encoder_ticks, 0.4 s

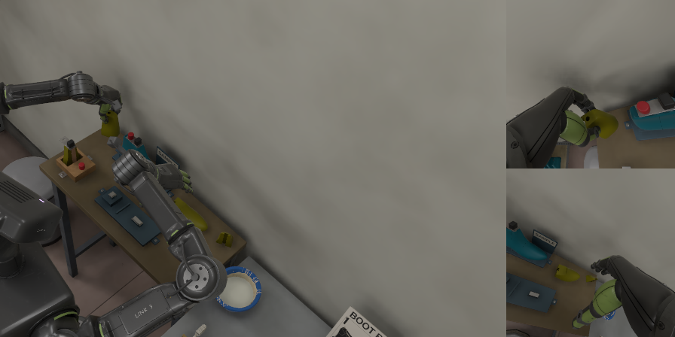R joints 120 16 -83 103 -96 96 -93, 425 19 247, 0 0 -100, 100 0 0, 96, tips 15 -12 123, 21 106 124, 4 106 125, -13 107 122, -28 104 102. L joints 97 73 -83 104 65 -83 55, 503 416 129, -1 0 -100, -90 -43 1, 24, tips 15 -27 124, 24 -65 125, 7 -66 126, -10 -42 56, -22 -42 51. Torso joints 227. Camera -80 -638 1419, 50 39 -77, 76 -63 17
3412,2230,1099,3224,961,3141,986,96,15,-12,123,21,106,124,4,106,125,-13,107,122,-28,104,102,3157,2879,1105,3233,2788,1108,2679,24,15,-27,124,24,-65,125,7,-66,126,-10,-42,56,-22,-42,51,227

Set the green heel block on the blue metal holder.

3412,2231,1099,3224,960,3141,985,96,15,-12,123,21,106,124,4,106,125,-13,107,122,-28,104,102,3176,2903,1168,3178,2987,1177,2296,9,17,-51,115,22,-53,121,6,-54,121,-10,-41,57,-21,-42,51,227
